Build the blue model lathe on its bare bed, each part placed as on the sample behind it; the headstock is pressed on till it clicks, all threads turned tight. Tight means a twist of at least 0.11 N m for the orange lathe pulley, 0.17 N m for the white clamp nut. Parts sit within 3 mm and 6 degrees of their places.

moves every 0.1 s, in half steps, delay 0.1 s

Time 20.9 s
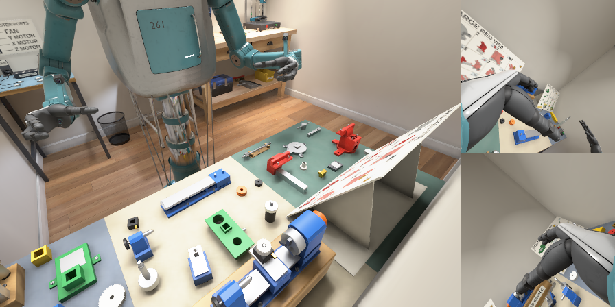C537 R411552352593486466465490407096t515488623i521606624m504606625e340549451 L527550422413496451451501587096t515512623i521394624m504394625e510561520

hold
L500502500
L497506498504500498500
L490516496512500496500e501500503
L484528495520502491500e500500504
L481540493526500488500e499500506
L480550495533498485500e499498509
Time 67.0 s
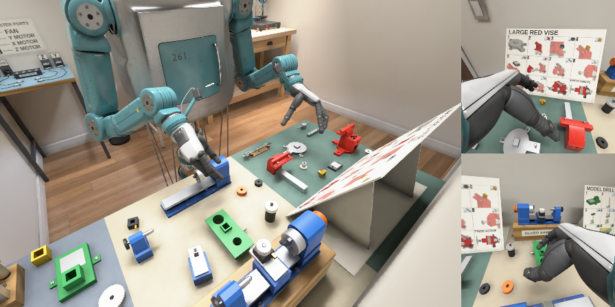C537 R489589352562578506513498401033t515514624i515579625m506544574e396583403 L554588401474577441408500539096t515512623i521394624m504394625e516582500

hold
R500500500501500498500
hold
hold
hold
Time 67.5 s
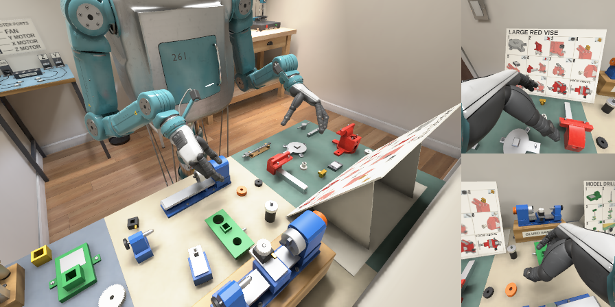C537 R490589352564576508512500401033t515514624i515579625m506544574e396583403 L554588401474577441408500539096t515512623i521394624m504394625e516582499

B500493500
B500481500
B500467500
B500455500
B501446500
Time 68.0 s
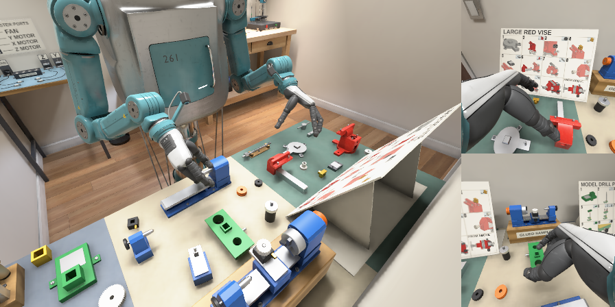C537 R480589345564576508512500401033t515514624i515579625m506544574e386583396 L544588393474576441408499539096t515512623i521394624m504394625e506582492

B501440500
B500438500
B500439500
B501443500
B501450500
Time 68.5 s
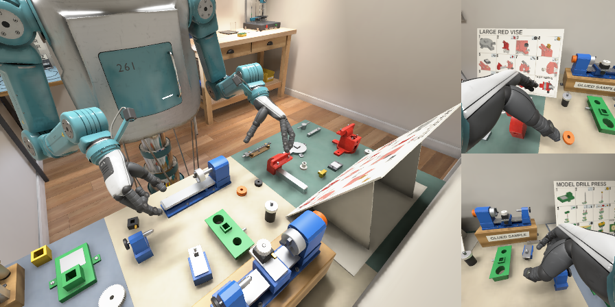C537 R453589325564576508512500401033t515514624i515579625m506544574e359583376 L518588373475577441408500539096t515512623i521394624m504394625e480582472

B500460500
B500472500
B500485500
hold
hold
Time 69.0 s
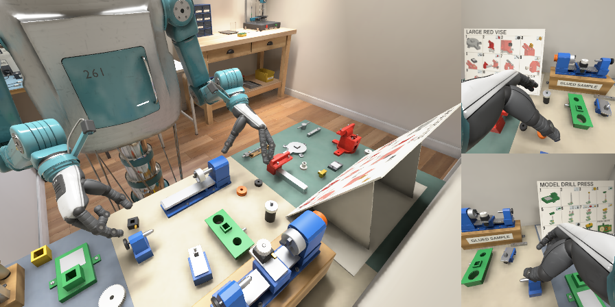C537 R442589316564576508513500401033t515514624i515579625m506544574e349583367 L507588365475577441408500539096t515512623i521394624m504394625e469582464

hold
hold
hold
hold
hold
hold
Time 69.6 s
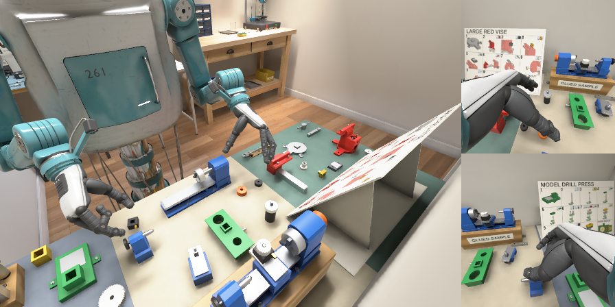C537 R443589317564576508512500401033t515514624i515579625m506544574e349583368 L507588365474577441408500539096t515512623i522395624m504394625e469582464

Li501500500
Li502500500m501500500
Lm502500500
Li502500500
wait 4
R505502508500496500500t500497500i500503500 L500502500501504498500t500495501i500508501m500506500
R511502521500492500500 L500502500503508495500t500490501i500514501m500511500
R520504539500486500500 L498504499506516490500t500488501i500514500m500512500
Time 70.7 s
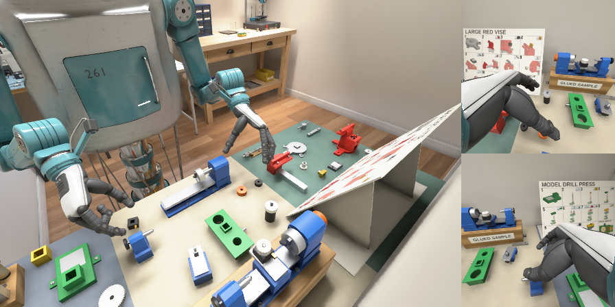C537 R444589318564576510515500401036t515512624i515581625m506544574e349583368 L507588365474577442409501542091t515507624i524403626m506400625e470582464

R530506557500480500500 L499506497510522488500t500487500i500511500m500512500
R540510572500474500500 L498508496512526484500t500488500i500512500m500512500
R546512581500472500500 L498508496513530482500t500488500i500511500m500512500
R547512584500470500500e512502496 L497504498513532482500t500489500i500505500m501511500
R547510586500468500500e508498472 L497502498513532482500t500496500i500503500m501505500
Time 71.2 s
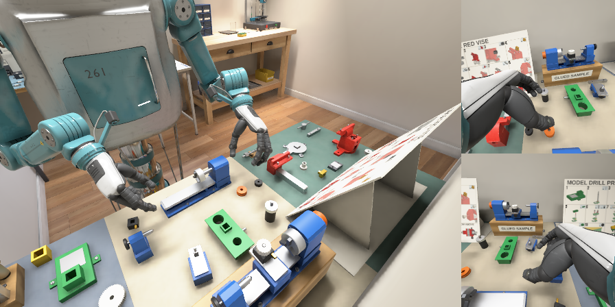C537 R454592337560577523537499407037t515511624i515582625m506544574e351584370 L507590365474587458422507563054t515488624i524420625m506419625e482578466

R547510586502468501500e514498471 L498500496513530482500t500497500m500503500
R547512584502468501500e523500482 L496498495513530482500t500498500i500503500m500502500
R544512577500472500500e524498477 L495498497513532482500t501486498i499508499m500507498
R538514564501478498500e522498476 L495498497513532482500t500497500i500502500m500502500
R525516539501488498500e515500488 L497498498513532482500t500502500i500498500m500499500
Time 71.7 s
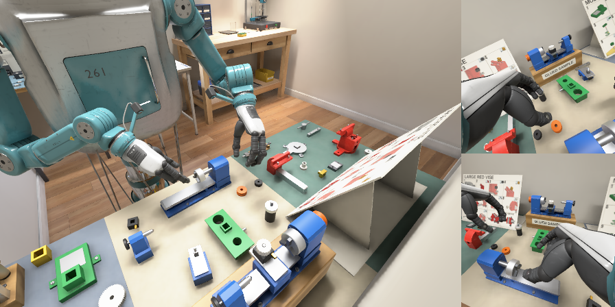C537 R465595358552577537559500419037t515511624i515582625m506544574e356583364 L506590365479595476444509583038t516478624i523426625m507425624e494573464

R516518520e511502502 L495502497513530482500t499506501
R509510508500498500500e505500503 L495508497513530482500
L495516497513532482500
L495530497513532482500
L494542499513530482500
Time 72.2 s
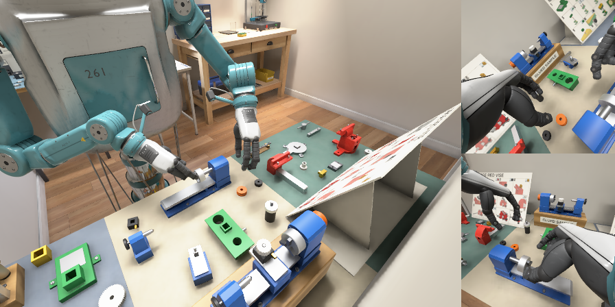C537 R468597361551577539561500421037t515511624i515582625m506544574e358583364 L505594365491599492471505596047t515484625i524422625m507422625e502569461

L494552499511528483500
L497558498510524485500
L498550499505516492500
L498536499
hold
